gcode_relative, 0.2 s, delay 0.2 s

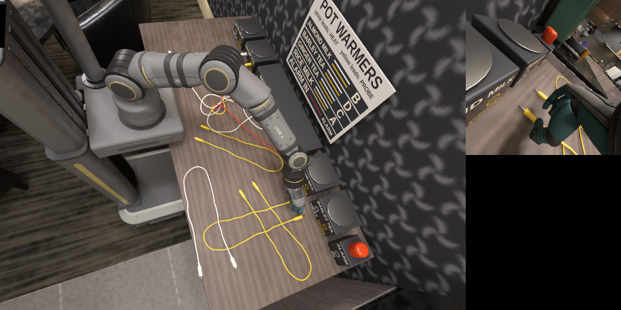R 473 -417 841, 10 0 -100, -4 -100 0, 12, tips 14 22 90, 15 56 92, 5 36 62. Base. Camera 108 -474 1591, 26 34 -90, 94 -31 16

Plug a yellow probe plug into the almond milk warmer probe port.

G91 G1 X0.7 Y0.3 Z-3.9 A0.0 B0.0 C0.0 S11.3
